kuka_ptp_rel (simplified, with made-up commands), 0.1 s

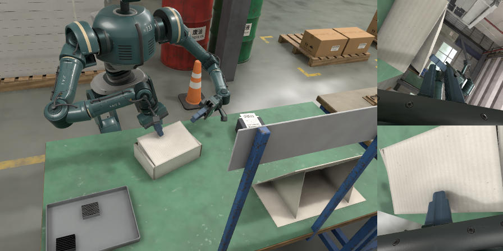R joints 59 38 -65 116 65 -86 72, 429 -81 898, 18 26 -95, -1 -96 -27, 0. L joints 22 45 -38 98 132 -49 24, 444 88 912, 16 -98 -9, 37 -2 93, 17. Torso joints 379. Base. Camera 1131 -572 1679, -56 51 -65, 62 78 9

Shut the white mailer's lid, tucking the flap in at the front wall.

R: PTP_REL {A1 -1.05, A2 0.20, A3 -0.53, A4 0.05, A5 -1.12, A6 0.86, A7 -0.08}
R: GRIP(0.3)
L: PTP_REL {A1 -0.03, A2 0.00, A3 0.04, A4 -0.06, A5 0.06, A6 -0.07, A7 -0.07}
